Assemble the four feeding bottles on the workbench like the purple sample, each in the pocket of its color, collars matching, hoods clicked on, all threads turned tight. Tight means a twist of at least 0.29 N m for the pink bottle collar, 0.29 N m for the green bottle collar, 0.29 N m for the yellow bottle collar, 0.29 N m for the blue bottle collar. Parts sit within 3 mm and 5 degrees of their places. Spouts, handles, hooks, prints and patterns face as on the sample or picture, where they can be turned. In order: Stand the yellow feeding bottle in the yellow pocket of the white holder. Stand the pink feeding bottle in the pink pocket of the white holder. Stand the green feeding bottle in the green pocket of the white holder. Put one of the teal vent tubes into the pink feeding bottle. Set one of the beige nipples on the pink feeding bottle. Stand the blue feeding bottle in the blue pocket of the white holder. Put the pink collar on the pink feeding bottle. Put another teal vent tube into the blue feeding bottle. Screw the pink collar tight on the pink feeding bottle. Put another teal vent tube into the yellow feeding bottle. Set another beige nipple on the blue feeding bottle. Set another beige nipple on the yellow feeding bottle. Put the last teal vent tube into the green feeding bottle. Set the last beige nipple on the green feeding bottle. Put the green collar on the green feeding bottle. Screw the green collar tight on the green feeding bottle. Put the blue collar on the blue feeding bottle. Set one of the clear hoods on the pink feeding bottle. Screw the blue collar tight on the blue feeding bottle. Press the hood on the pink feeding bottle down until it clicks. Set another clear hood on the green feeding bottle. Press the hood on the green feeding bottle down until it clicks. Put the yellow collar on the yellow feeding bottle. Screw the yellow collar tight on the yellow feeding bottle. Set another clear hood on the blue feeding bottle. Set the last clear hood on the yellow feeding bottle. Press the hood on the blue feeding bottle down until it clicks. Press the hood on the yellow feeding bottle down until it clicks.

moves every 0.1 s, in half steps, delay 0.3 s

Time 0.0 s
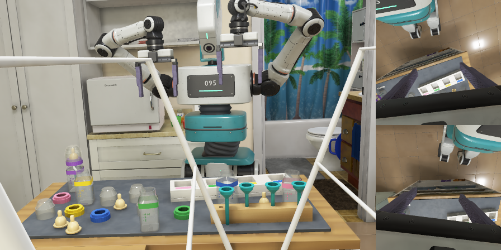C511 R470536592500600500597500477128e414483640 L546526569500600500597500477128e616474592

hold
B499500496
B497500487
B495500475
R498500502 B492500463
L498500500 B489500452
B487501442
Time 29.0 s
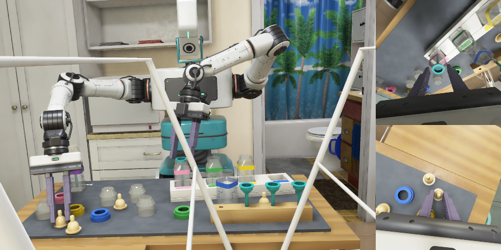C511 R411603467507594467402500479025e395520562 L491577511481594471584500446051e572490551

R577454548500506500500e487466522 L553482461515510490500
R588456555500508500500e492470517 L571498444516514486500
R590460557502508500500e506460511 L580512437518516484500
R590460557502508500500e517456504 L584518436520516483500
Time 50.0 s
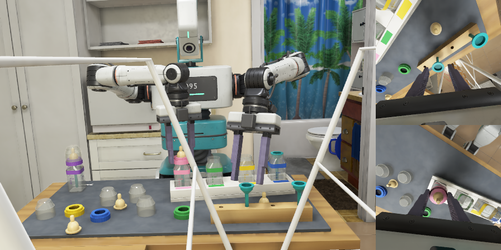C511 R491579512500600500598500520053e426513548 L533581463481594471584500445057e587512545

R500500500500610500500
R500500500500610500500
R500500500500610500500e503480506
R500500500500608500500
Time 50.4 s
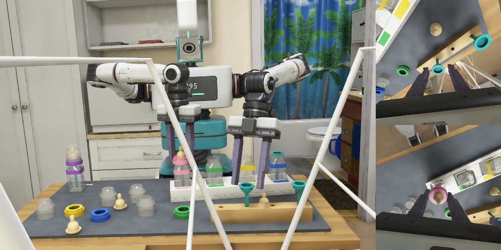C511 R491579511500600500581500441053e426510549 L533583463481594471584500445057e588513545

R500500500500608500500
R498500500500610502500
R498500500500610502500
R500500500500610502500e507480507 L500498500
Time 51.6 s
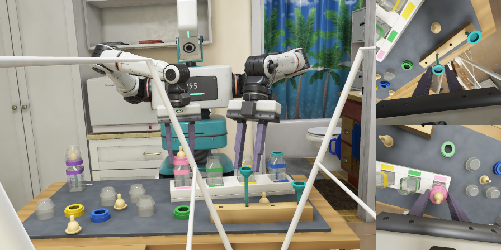C511 R491579511500600500400500499053e430499553 L533571465481594471582500443037e588509546

R500500500500610500500e518474512 L515456597500558500500e564494540
R500500500500608500500 L513456599502558500500e553494537
R500500500500600500500 L515456599502558500500
R500500500500586500500 L515458597502558500500
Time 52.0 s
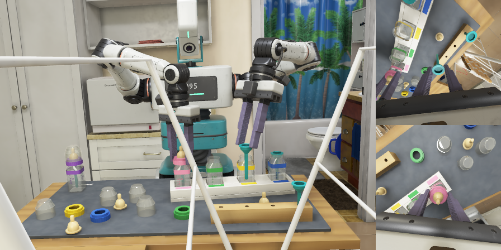C511 R491579511500600500432500574053e432494555 L536560482472594480557499418037e599504553

R500500500500550500500 L514472591502556500500
R500500500500516500500 L512488579502550500500
L509504555502534500500e520506515
L504514532502518500500
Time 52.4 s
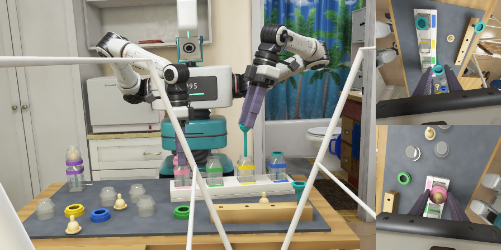C511 R491580511500600500496500600053e436489558 L540550505466594495512499401037e612504562

L500512514
L501506504502502500500
hold
hold
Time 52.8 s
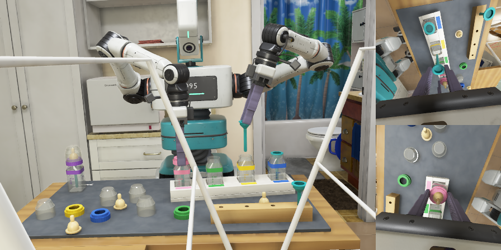C511 R491580511500600500497500600053e436488558 L541552514466594501495499400037e615505565

R502500500500512500490
R502500500500524500500
R502500500500528500500
R500500500500526500500
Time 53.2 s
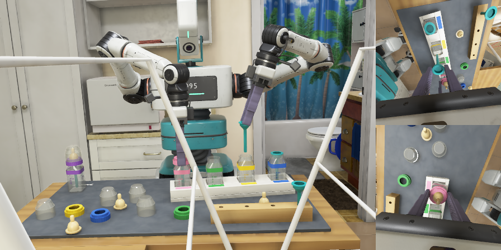C511 R491580511500600500500500600053e437488558 L541552514466594502495500400037e615506564

R500500500500522500500
R500500500500492500500
hold
R500500500
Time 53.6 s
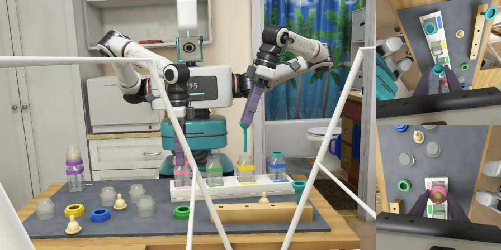C511 R491580511500600500514500599052e437487558 L541552514466594502495500400037e615506564

hold
hold
R500500500500508500500 L498510500
R500500500500514500500 L496524503
R500500500500512500500 L498542502
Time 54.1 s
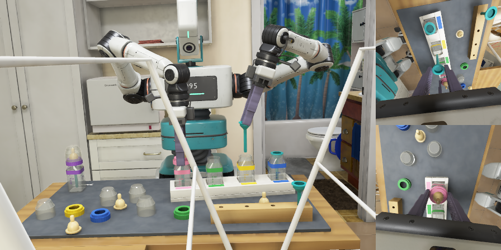C511 R491580511500600500509500600052e437488558 L541552514466594502495500400037e615506564

R500500500500508500500 L500556500
R500500500500508500500 L500564500
L500564500e508520501
L500560500e506516501
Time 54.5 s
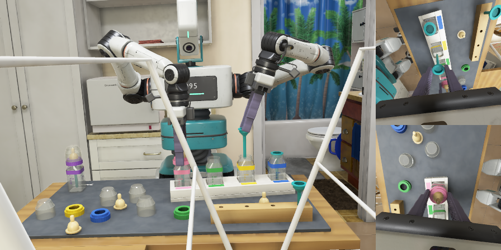C511 R491580511500600500515500599052e438487558 L540559514466594502495500400037e616508564

L500552500
L500538500
L500522500
L500512500
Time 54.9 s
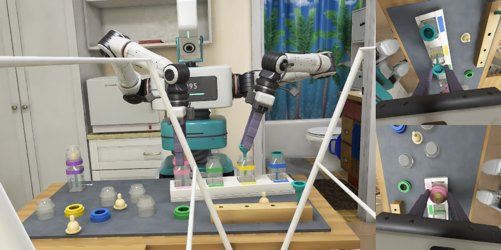C511 R491580511500600500515500599052e437487558 L540572514466594502495500400037e618513564

L500506500500500500515
L500506500
hold
hold
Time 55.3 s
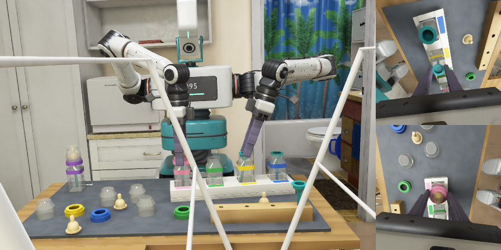C511 R491580511500600500516500599052e437487558 L540576514466594502495500400037e618515564

hold
L500500500
hold
hold
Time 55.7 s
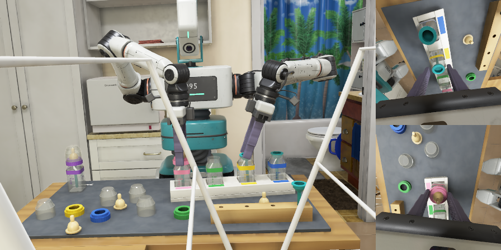C511 R491580511500600500516500599052e437487558 L540577514466594502495500400052e618516564

R500500500500496500500 L500486500
R500500500500488500500 L501472496500500498500
R500500500500486500500 L504466481499500494500
R500500500500488500515 L507470465498500488494
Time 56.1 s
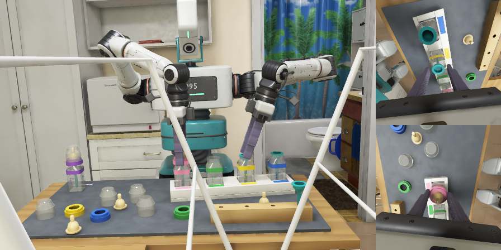C511 R491580511500600500515500599052e437488558 L540576514466594502495500400052e618515564

R500500500500492500500 L514490440499500480500
L520514419499500476500e433480450
L521544415499500474500
L520564419499500474500
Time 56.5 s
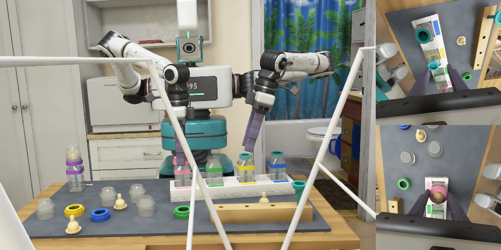C511 R491579512500600500507500600052e437488558 L542570508472596501495500400050e615512561

L517572429497500476500
L516566437497500480500
L512550454498500486500
L507532473497500490500
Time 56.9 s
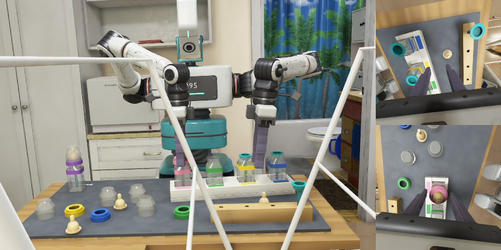C511 R491580512500600500506500600067e437488558 L546581490491600502495501400046e600512550

L504516487
hold
hold
hold
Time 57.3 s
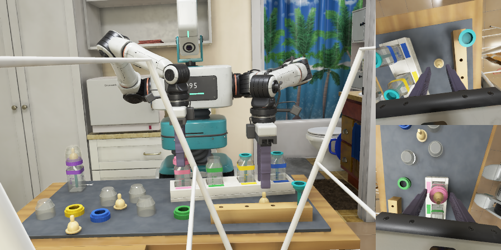C511 R491580512500600500506500600067e437488558 L548590482500600501495501400046e589517544

R500486500 L498514498
R500468500 L498530498e496508497
R500444498 L498548500e495516495
R498426498500498500500 L498556500e499526496
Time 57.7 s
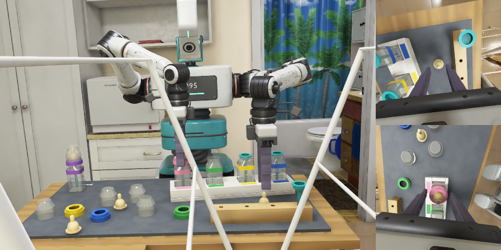C511 R491579512500600500506500600067e437488558 L548590482500600500495500400046e589517544

R489430491500490502500 L500548502e497520494
R473452479501482506479 L500530500500500500477e498510498
R451484462501468508500 L500516498e500508500
R430510447499454510500 L500508500
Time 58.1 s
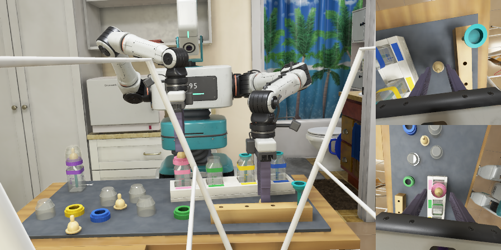C511 R490564511500600499503501600067e436483561 L548602482500600500495500400046e588521543

R417528438497448510500
R415536437496446513500 L500500500
R415538435494444513500
R417538434493444511500
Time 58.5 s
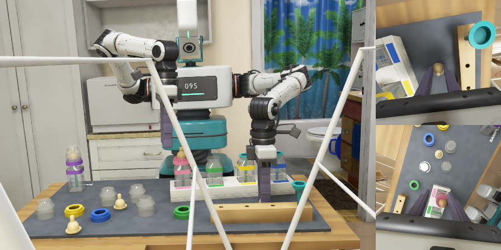C511 R476565500493600498472500596046e432488558 L548604482500600500495500400026e588523543

R415536435491444509500
R415536437489444510500e451540492
R415536435489444510500
R415538435489444508500
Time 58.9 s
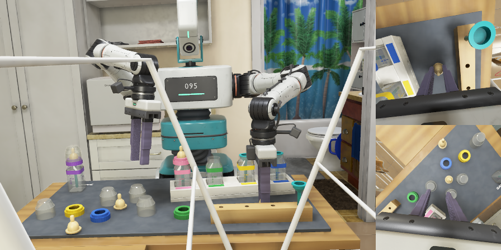C511 R457573486488599490435500576046e425496555 L548604482500600500495500400025e588523543

R415536435489444508500
R417536436487446506500
R421534440486448504500
R430530447488452504500
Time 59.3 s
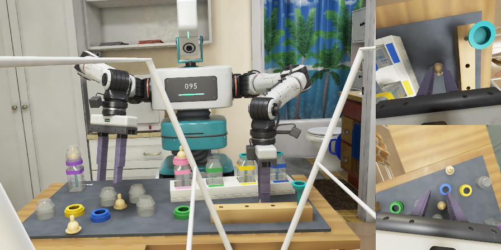C511 R438581471489597477409500542046e415506554 L548604482500600500495500400025e588523543

R448522460492466503500
R471512476494480501500
R488504487496490501500
R496500497
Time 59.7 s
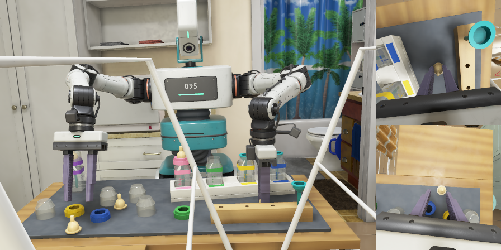C511 R423588460497594467400500509046e408515555 L548604482500600500495500400025e588523543

hold
hold
R500514500 L501486504
R500532502 L503468510500498500500
R500550502 L512446527500492500500
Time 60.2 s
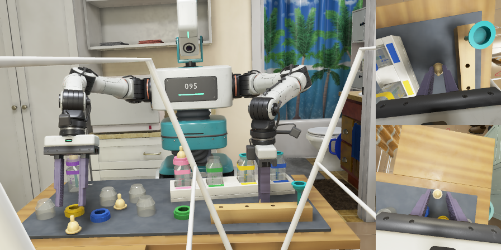C511 R422589459498594466400500505046e407516555 L548604482500600500495500400025e588523543

R500558500 L520430544500490500500
R502548500 L528416557500488500500e555446537
R500530500500500500477 L529412565502486500500
R500514500 L531412568502484500500
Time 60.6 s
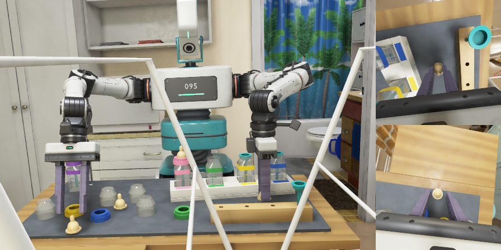C511 R421595459498594466400499505046e407519554 L549597485500600500497500400025e592519545

R500506500 L532416570502484500500
L534428572502484500500
R500500500 L532444570502484502500e547478550
L525466555502486500500e536486540
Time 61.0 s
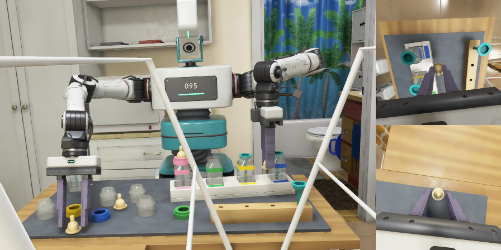C511 R422603459498594466400500505046e408523553 L555579498500600499508499400025e605509554

L517482536502490500500e519492524
L506492517
hold
hold
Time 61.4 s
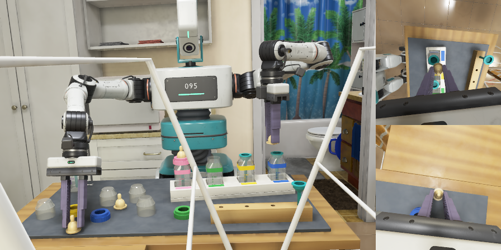C511 R422603459498594466400500505025e408523553 L562566513500600499520499402025e616504566

L500500500502500500500
hold
L500502500
L506512501
